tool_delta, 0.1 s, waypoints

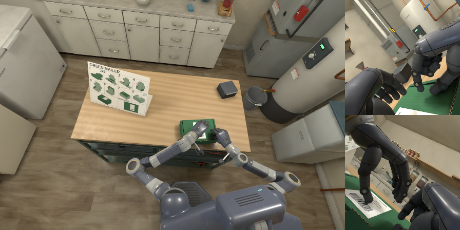R 353 998 386, -36 70 62, -35 -72 61, 0, tips 16 38 122, 15 62 126, 7 44 74, -10 40 66, -21 39 59. L 294 985 399, 38 84 38, -60 54 -60, 46, tips 15 -18 124, 21 -79 126, 4 -79 125, -12 -80 122, -27 -82 109. Base. Camera 1972, 8 89 45, 100 -9 0

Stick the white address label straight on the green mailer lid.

R499496505501500500526t499473504i501499500m500500500r500500500l500500499 L514513498499500500517t502517501i500500501m500500500r500500500l500500500 B500500500
